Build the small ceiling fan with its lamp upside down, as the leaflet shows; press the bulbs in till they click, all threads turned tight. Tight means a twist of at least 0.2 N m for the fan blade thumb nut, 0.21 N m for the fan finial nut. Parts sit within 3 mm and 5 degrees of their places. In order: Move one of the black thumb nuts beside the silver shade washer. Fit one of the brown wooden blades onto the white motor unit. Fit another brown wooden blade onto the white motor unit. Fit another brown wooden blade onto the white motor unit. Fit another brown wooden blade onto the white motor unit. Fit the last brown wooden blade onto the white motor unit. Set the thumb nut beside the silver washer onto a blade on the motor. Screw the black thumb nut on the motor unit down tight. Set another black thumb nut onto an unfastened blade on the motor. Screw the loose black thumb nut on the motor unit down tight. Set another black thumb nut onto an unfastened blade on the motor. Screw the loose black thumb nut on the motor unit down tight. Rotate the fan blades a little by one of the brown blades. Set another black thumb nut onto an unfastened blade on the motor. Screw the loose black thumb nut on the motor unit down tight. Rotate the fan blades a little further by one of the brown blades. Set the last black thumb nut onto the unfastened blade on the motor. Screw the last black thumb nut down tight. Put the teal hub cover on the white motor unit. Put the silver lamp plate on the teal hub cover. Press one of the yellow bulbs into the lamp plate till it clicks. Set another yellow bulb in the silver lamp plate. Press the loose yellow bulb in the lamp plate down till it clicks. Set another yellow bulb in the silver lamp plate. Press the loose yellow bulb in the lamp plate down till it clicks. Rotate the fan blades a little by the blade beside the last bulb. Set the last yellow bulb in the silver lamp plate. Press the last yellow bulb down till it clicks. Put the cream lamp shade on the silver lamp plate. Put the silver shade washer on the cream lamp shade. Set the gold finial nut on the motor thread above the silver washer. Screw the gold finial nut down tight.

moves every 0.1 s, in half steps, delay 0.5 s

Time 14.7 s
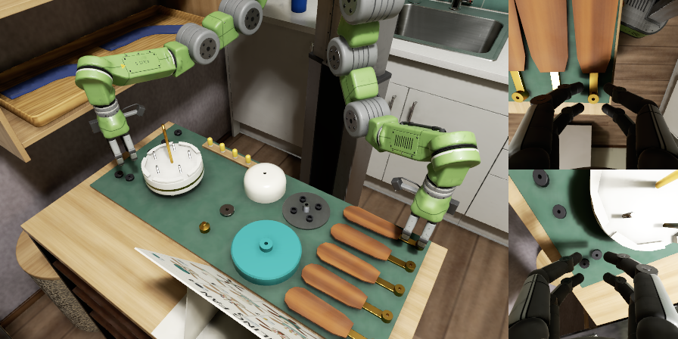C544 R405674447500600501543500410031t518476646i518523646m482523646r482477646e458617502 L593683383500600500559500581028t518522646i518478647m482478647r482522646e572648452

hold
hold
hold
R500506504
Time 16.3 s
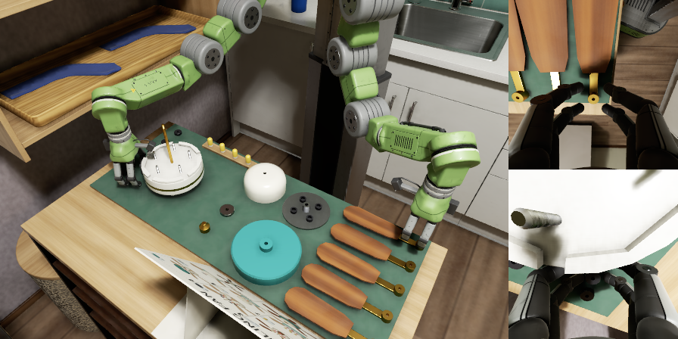C544 R408691444500600500491500400031t518476646i518523646m482523646r482477646e461624501 L593683383500600500559500581028t518522646i518478647m482478647r482522646e572648452

Rt500505500i500496500m500496500r500504500
Rt500505500i500496500m500495500r500505500
Rt500505500i500496500m500501500r500499500
Rt500505500i500496500m500501500r500500499
Rt500505500i500496500
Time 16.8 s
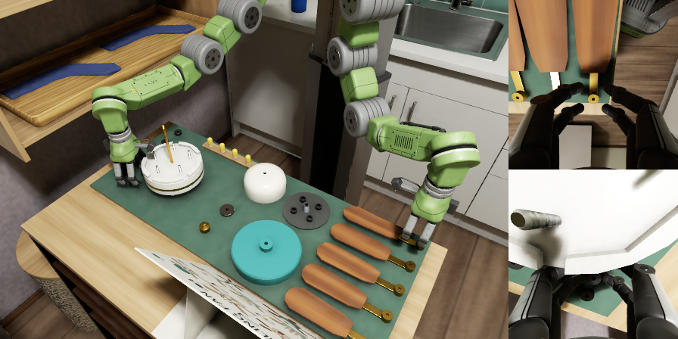C544 R408691444500600500491500400023t518481646i518520646m482520646r482480646e461624501 L593683383500600500559500581028t518522646i518478647m482478647r482522646e572648452

Rt500505500i500496500
Rt500505500i500496500r500499500
Rt500505500i500496500
Rt500503500i500496500
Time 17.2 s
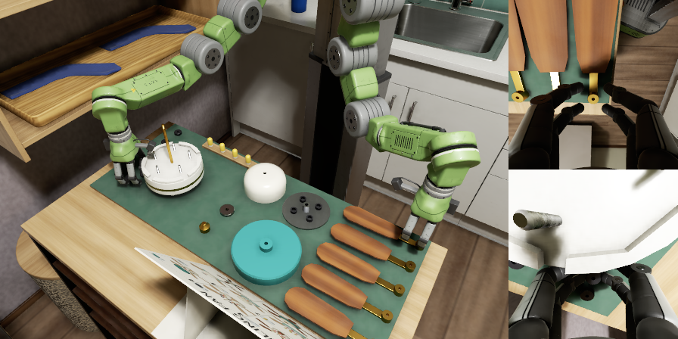C544 R408691444500600500490500400013t518487646i518516646m482519647r482480647e461624501 L593683383500600500559500581028t518522646i518478647m482478647r482522646e572648452

Ri500495500
Ri500495500
Rt500504498i500495498m500495498r500504499
Rt500510495i500487493m500486495r500513496
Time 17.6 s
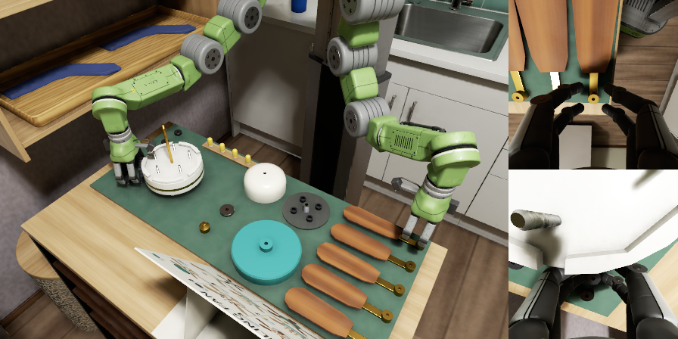C544 R408691444500600500491500400001t518494647i518511646m482519647r482479646e461624501 L593683383500600500559500581028t518522646i518478647m482478647r482522646e572648452

Rt500516492i500479488m500478491r500521492
Rt500516491i500478487m500478490r500522491
Ri500478488m500479491
Rt500515492m500479491
hold
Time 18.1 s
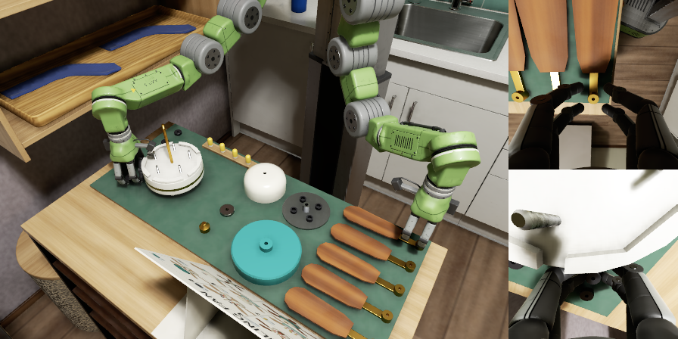C544 R408691444500600499491499400000t518495647i518508647m482519646r482479646e461624501 L593683383500600500559500581028t518522646i518478647m482478647r482522646e572648452

hold
hold
hold
Rt500512494i500483491m500483494r500518494
